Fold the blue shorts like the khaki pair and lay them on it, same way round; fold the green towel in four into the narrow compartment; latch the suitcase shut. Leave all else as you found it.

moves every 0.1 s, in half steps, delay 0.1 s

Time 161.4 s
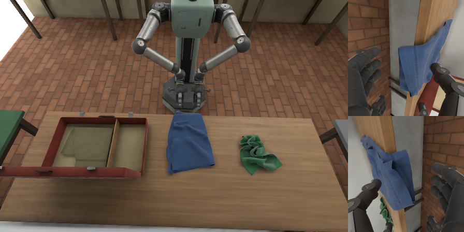C559 R514777438500549413501587549089t500446645i523552647m500552647r477553647e446692501 L546777439495550414498414450088t500554645i523448647m500448647r477447647e609684494

R498528506477500499500 L492528503476500501500
R498524504478498500500 L491526505478502502500
R499514502487500501500 L494514504487502501500
hold
R498498504500500500500 L501498503
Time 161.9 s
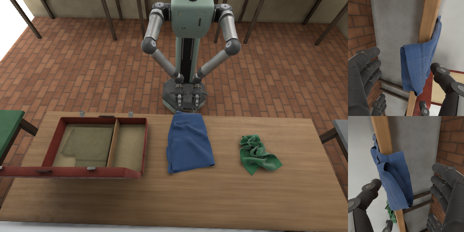C559 R513782438500534406501594534089t500446645i523552647m500552647r477553647e460690497 L545783439494534406499406466088t500554645i523448647m500448647r477447647e597687493

hold
hold
R500496485t500499500i500501500m500501500r500501500 L499498487t500501500i500499500m500499500r500499500
R499492471t500495500i500505500m500505500r500505500 L497498471t500505500i500495500m500495500r500496500
R497488464t500492500i500508500m500508500r500508500 L496498466t500508500i500492500m500492500r500492500
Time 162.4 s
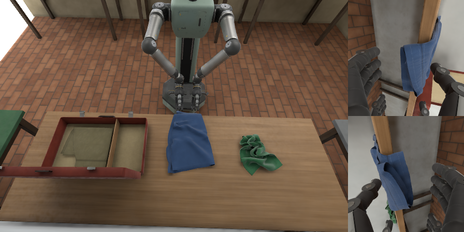C559 R513782436501534406501594534089t500446645i523553647m500553647r477553647e460689497 L545783437494535406499406465089t500554645i523447647m500447647r477447647e596687493

R497488464 L498496467
R497490464 L500496468
R497492464 L500496468
R497492464 L498498467
R499494465 L498498467
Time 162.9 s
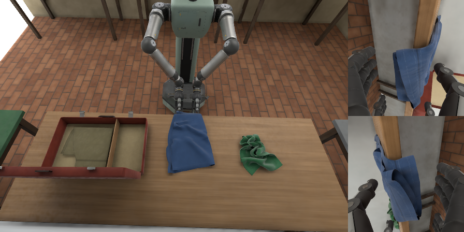C559 R512780426501534406501594534103t500439645i523560647m500560647r477560647e460688497 L545783428494535406499406465103t500561645i523440647m500440647r477440647e594686493

R497494464 L498498467
R497496464 L498496467e502510501
R498496462e495520502 L498496467e514516502
R500496463e489528506 L500498468e511522500
R497498464e490528504 L500498468e509522504
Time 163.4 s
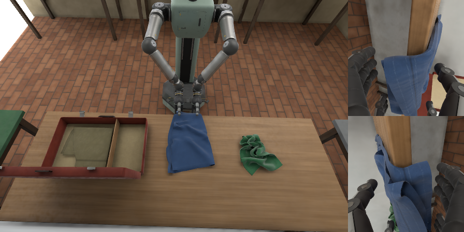C559 R512779415501534406501594534104t500438645i523560647m500560647r477560647e459691498 L544782418494535406499406465104t500561645i523440647m500440647r477439647e595688493

R498496467e496526505 L499498470e510522502
R499498482e499520502 L501498481
hold
hold
R499496502
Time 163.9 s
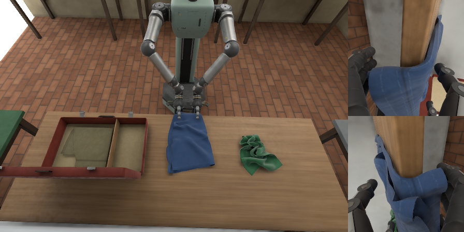C559 R512779409501534406501594534104t500438645i523560647m500560647r477560647e458694498 L544783412494535406499406465104t500561645i523440647m500440647r477439647e597691493

hold
hold
Rt500501500i500499500 Lt500499500
R500496504t500505500i500496500m500497500r500497500 L500498504t500496500i500503500m500504500r500503500
R501496509t500505500i500495500m500496500r500495500e495508502 L500496506t500495500i500504500m500505500r500504500e506508502
R501496509i500495500m500496500e492508503 L501496507e512510503
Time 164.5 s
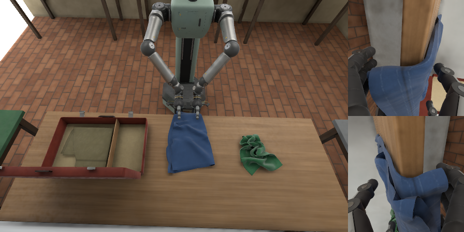C559 R512778409501534406501594534101t500440645i523558647m500559647r477559647e458694498 L544782412494535406499406465100t500560645i523441647m500441647r477441647e597691493

R501496509i500495500m500495500r500495500 L501496507i500504500m500505500r500504500e508510501
R501496509i500495500m500495500r500495500 L501496507i500504500m500505500r500504500e508510501
R501496509t500503500i500495500m500495500r500495500 L501496509t500497500i500504500m500505500r500504500e510510502
R502496512t500507500i500495500m500495500r500495500 L500496511t500494500i500504500m500505500r500504500e512510503
R501496513t500505500i500495500m500495500r500495500 L501496513t500496500i500504500m500505500r500504500e510508502
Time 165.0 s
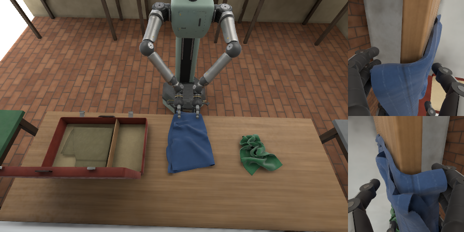C559 R512778412501534406501594534089t500445645i523550646m500552647r477552647e456694499 L544782414494535406499406465088t500555645i523447647m500449647r477447647e601692494

R500498515t500507500i500495500m500495500r500495500 L503496514t500494500i500504500m500505500r500504500e508506501
R500498515t500503500i500495500m500495500r500495500 L501494513t500492500i500506500m500505500r500506500
R499498513t500506500i500495500m500495500r500495500 L499494513t500491500m500505500
R499498513t500508500i500495500m500495500r500495500 L499496513t500492500i500505500m500505500r500506500
R501498513t500509500i500495500m500495500r500495500 L501496513t500493500i500505500m500505500r500505500
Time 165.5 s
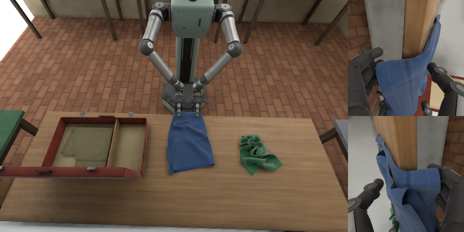C559 R512778415501534406501594534077t500451645i523544646m500545647r477546647e455693499 L544781417494535406499406465074t500547645i523453647m500455647r477453647e603692494

R502496512t500508500i500495500m500495500r500495500 L501496513t500494500i500505500m500505500r500505500
R502496512t500506500i500495500m500495500r500495500 L502494512t500495500i500505500m500505500r500505500
R500496511t500501500i500495500m500495500r500495500 L502494512i500505500m500505500r500505500
R500496511t500503500i500495500m500495500r500495500 L501494513t500496499i500505500m500505500r500505500
R500496511t500505500i500495500m500495500r500495500 L499496513t500495500i500505500m500505500r500505500
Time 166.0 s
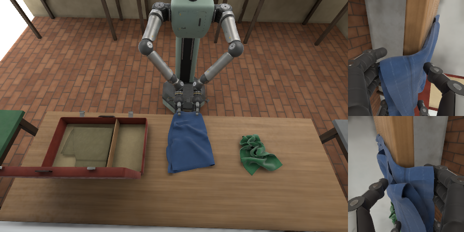C559 R512778418501534406501594534062t500459645i523537646m500538647r477539647e455693499 L544780420494535406499406465060t500540645i523460647m500462647r477459647e604691494

R500496511i500495500m500495500r500495500 L500494511t500495500i500505500m500505500r500505500
R502496512t500505500i500495500m500495500r500495500 L502494512t500495500i500505500m500505500r500505500
R502496512t500505500i500495500m500495500r500495500 L502494512t500495500i500505500m500505500r500505500
R501496509t500505500i500495500m500495500r500495500 L500496511t500495500i500505500m500505500r500505500
R500494506t500506500i500495500m500495500r500495500 L500494511t500495500i500505500m500505500r500505500
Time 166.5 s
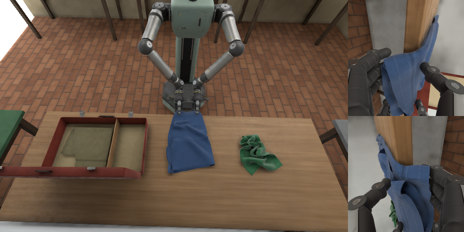C559 R512777420501534406501594534048t500466645i523530647m500531647r477532647e454692499 L544779423494535406499406465046t500533645i523467647m500469647r477467647e605690494

R501494509t500506500i500495500m500495500r500495500 L500494511t500494500i500505500m500505500r500505500
R501494509t500506500i500495500m500495500r500495500 L501494509t500494500i500506500m500505500r500505500
R500496506t500506499i500495500m500495500r500495500 L501494509t500494500i500506500m500505500r500505500
R500494506t500506499i500496500m500495500r500495500 L501494509t500494500i500506500m500505500r500506500
R501494507t500506500i500495500m500495500r500495500 L500496511t500494500i500506500m500505500r500506500
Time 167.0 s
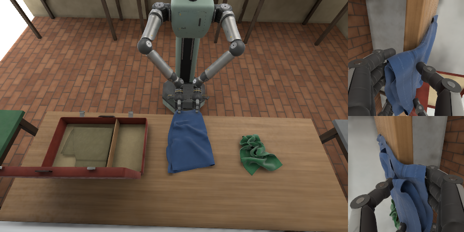C559 R512776422501534406501594534033t500473645i523523647m500524647r477525647e453691499 L544778425494535406499406465032t500526645i523475647m500476647r477474647e606689494

R501494507t500505500i500495500m500495500r500495500 L501496509t500495500i500506500m500505500r500506500
R500496506t500505500i500495500m500495500r500495500 L501494507t500495500i500506500m500505500r500506500
R500496506t500505500i500495500m500495500r500495500 L501494507t500495500i500505500m500505500r500506500
R500494504t500505500i500495500m500495500r500495500 L500494506t500494500i500505500m500505500r500506500
R500494504t500505500i500496500m500495500r500495500 L500494506i500505500m500505500r500506500
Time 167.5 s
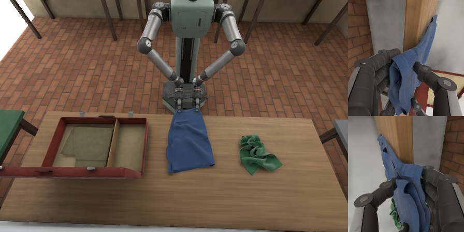C559 R512775423501534406501594534019t500480645i523516647m500517647r477519647e452691499 L544778427494535406499406465019t500519645i523483647m500482647r477482647e606689494

R500494504t500505500i500495500m500494500r500495500 L500494506t500493498i500504499m500504499r500504499
R500496506t500505500i500496500m500495500r500495500 L501494507t500480491i500511496m500511496r500511496
R500496506t500505500i500495500m500495500r500495500 L501494507t500470483i500517493m500517493r500516493
R500496504t500506500i500495500m500494500r500494500 Lt500471482i500517493m500517493r500517493
R500496504t500506500i500495500m500494500r500494500 L500498506
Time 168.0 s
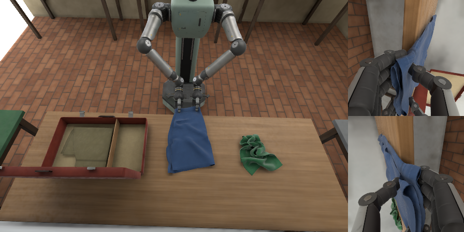C559 R512775424501534406501594534007t500486645i523510647m500511647r477512647e452690499 L544776428494535406499406465002t500507641i523496643m500487646r477494643e607688494

Rt500506500i500495500m500493500r500494500 L500498506m500518493
Rt500507499i500494500m500493499r500494500 Lt500478486i500507497
Rt500503499i500494500m500491499r500494500 Lt500478486
Ri500494499m500496498r500493499
Rt500510496i500496498m500492497r500495498 Lm500520492
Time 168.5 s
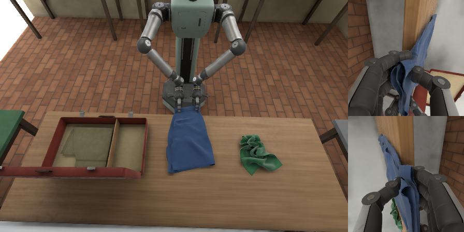C559 R512774424501534406501594534003t500487647i523504647m500508649r477506648e452690499 L544776429494535406499406465002t500505641i523500642m500486646r477496643e607688494

Rt500523489i500491495m500486493r500490495 Lt500478486r500508496
Rt500534480i500485492m500479490r500485491
Rt500536476i500484491m500477488r500483490
R499498502i500488493r500484491
L503498503
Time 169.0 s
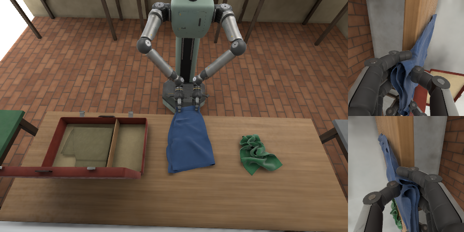C559 R512774424501534406501594534002t500492645i523491641m500511649r477501645e452690499 L544776429494535406499406465002t500505641i523500642m500485646r477496643e607688494

Rt500532478i500496498
hold
R497494503 L502494501r500509496
R498474504 L503474499
R498454504503500499500 L502454496502500501500
R500446506504500500500 L502444496
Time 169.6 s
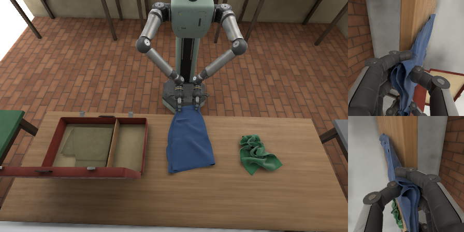C559 R513771424501534406501594534002t500492645i523491640m500511649r477501645e451689499 L544773428493535407499406465002t500505641i523501642m500485646r477496643e608688494

R500444506504500500500 L500442496504500502500
R498444504504500500500 L500442494504500500500i500505498
R498444504504500500500 L501444492504500500500
R499444502504500500500 L500446494506500500500t500478486
R499444502504500500500 L501442492506500500500m500521492
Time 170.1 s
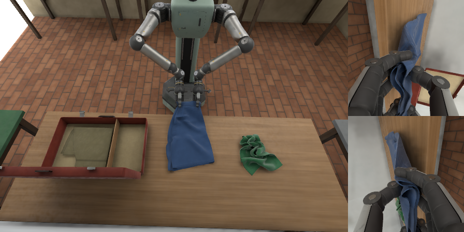C559 R513757425501539408501592539002t500492645i523491640m500511649r477500645e440687503 L544759427493539408499408461001t500504641i523501642m500485646r477496643e619685497

R500444500507500499500 L502442494506500500500
R500444500507500499500 L502446494506500500500i500505497
R498444499506500500500 L500444494507500499500t500478485r500509496
R498444499506500500500 L502444496507500499500
R499444502507500499500 L501444498506500500500
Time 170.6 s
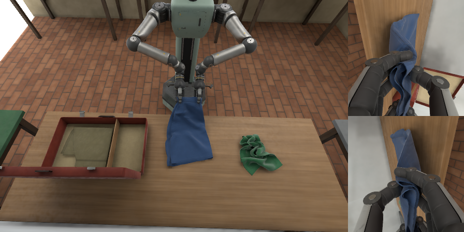C559 R513741425502546411501589546002t500492645i523491640m500512649r477500645e434693507 L544743424493546411498411454001t500504641i523502641m500485647r477496643e626689500

R499444502507500499500 L502446501506500500500
R498446504506500500500 L502446501507500499500
R498444504506502500500 L501444503507498499500
R500444506506502500500 L500444504506498500500
R499444508506500500500 L502446505506498500500
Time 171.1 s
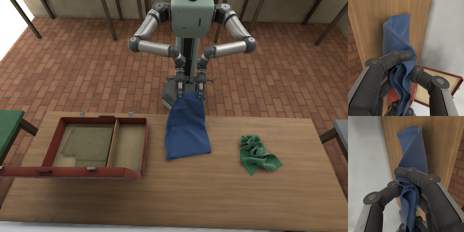C559 R513729425502551414502586551002t500492645i523491640m500512649r477500645e436692506 L544730424493551414498414449001t500504641i523502641m500485647r477496643e624687499

R500444511506500500500e513452488 L503446508507500499500e488462493
R500444511506502500500e513436490 L503444510507500499500e484446496
R500444511506502500500e512430492 L502442512506498500500e487436499
R499446513507500499500e506434500 L502444512506498500500m500522491e489434500
R499446513506500500500e506434502 L502444512507500499500e491434505
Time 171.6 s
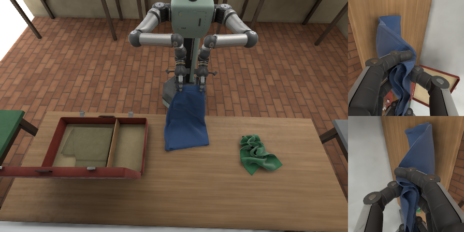C559 R513714427502556417502583556002t500493645i523491640m500512649r477500645e440680503 L544716426493556418499417444001t500504641i523502641m500485647r477496643e621675498

R499446513506500500500e507436503 L501446513507500499500e492432510
R499444513506500500500e508434507 L501446513507500499500e493434512
R499448513506500500500e504436510 L501448513506500500500e495442513
R498466510e503460508 L501466509e496464509
hold
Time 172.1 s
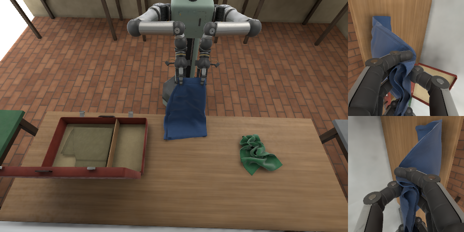C559 R513701430502561421502579561002t500493645i523491640m500512649r477500645e442660505 L544701429493561421498421439001t500504641i523502641m500485647r477496643e620656501

L502500501
hold
hold
hold
R498494504e500496500 L501492503e498496499
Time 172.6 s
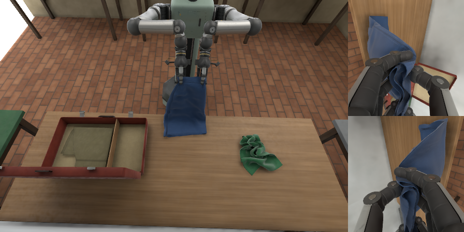C559 R513701430502561421501579561002t500493645i523491640m500512649r477500645e442660505 L544702429493562422498421438001t500504641i523502641m500485647r477496643e620656501

R499486502e501488498 L501484503e498488499
R499476502e501480498 L501476503e499480497
R498468504e500472500 L501470503e499472497
R498462504e500464500 L502462501e498464499
R499454502e500460500 L501454503e498460499
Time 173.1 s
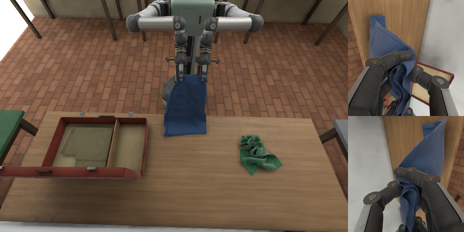C559 R513695430502561421502579561002t500493645i523491640m500512649r477500645e442655505 L544696429493562422498421438001t500504641i523502641m500485647r477496643e620651501

R499446502e502454501 L501446503e498456499
R498450504e500456500 L501448503e498456499
R499452502e500458500 L502450501e498456499
R499456502e500460500 L502456501e498460499
R499460502e500462500 L502460501e498462499
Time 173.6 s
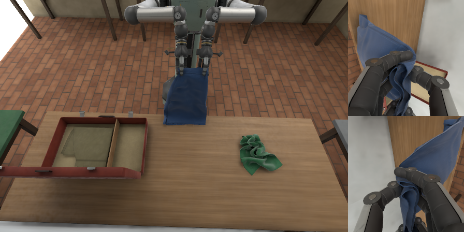C559 R513680430502561421502579561002t500493645i523491640m500512649r477500645e442641505 L544681429493562422498421438001t500504641i523502641m500485647r477496643e619637501

R499464502e500464500 L501464503e499464497
R499460502e501464498 L501462503e499464497
R498456504e500460500 L502456501e498460499
R498458504e500462500 L501456503e498462499
R498460504e500464500 L501460503e498464499
